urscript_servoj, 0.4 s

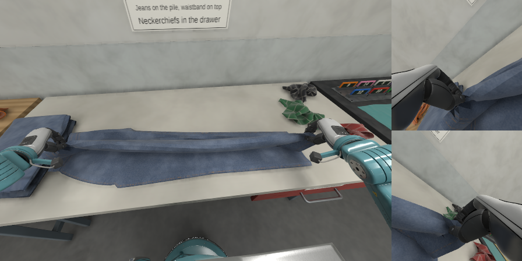R joints -16 39 29 139 -163 64 -144, 429 -447 949, 43 -16 -89, 83 -32 46, 0, tips 16 42 123, 19 56 125, 5 56 125. L joints -9 77 -1 123 7 -50 79, 505 447 924, 44 13 -89, -85 -26 -46, 0, tips 18 -43 123, 17 -56 125, 4 -53 124. Torso joints 274. Base. Head -6 48. Camera 159 -9 1327, 67 -7 -74, -11 -99 0
servoj([-0.2802, 0.6868, 0.5012, 2.4308, -2.8505, 1.1232, -2.5175]) # right
rq_move(255) # right
set_thumb([0.016, 0.042, 0.123]) # right
set_index([0.019, 0.056, 0.125]) # right
set_middle([0.005, 0.056, 0.125]) # right
servoj([-0.1531, 1.3506, -0.0100, 2.1488, 0.1135, -0.8727, 1.3764]) # left
rq_move(255) # left
set_thumb([0.018, -0.043, 0.123]) # left
set_index([0.017, -0.056, 0.125]) # left
set_middle([0.004, -0.053, 0.124]) # left
set_torso([0.274])
set_base([0.000, 0.000, 0.0000])
set_head([-0.1060, 0.8374])

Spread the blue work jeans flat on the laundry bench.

servoj([-0.2548, 0.3390, 0.5519, 2.4245, -2.8580, 1.0042, -2.8647]) # right
set_thumb([0.018, 0.066, 0.111]) # right
set_index([0.020, 0.039, 0.117]) # right
set_middle([0.005, 0.047, 0.120]) # right
servoj([-0.2879, 1.2535, 0.0427, 2.1532, -0.0759, -0.8298, 1.4299]) # left
set_thumb([0.019, -0.068, 0.111]) # left
set_index([0.019, -0.038, 0.117]) # left
set_middle([0.005, -0.048, 0.121]) # left
set_base([0.000, 0.000, 0.0001])
